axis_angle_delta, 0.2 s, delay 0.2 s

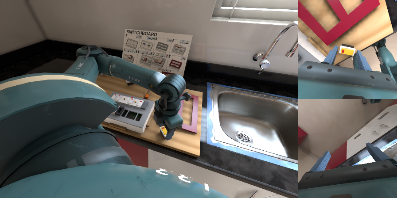R 390 -546 301, 0 0 -100, 0 100 0, 110. L 306 210 57, 0 0 -100, -34 -94 0, 55. Base. Head 47 43. Camera 85 61 468, 49 54 -69, 74 -68 0

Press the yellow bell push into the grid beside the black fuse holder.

right position: 0.0 0.0 0.0
left position: 0.0 0.0 -0.3; rotation: -0.35 -0.91 -0.22 0.2; gripper: 3.3
base: 0.0 0.0 0.0
head: -0.2 0.0
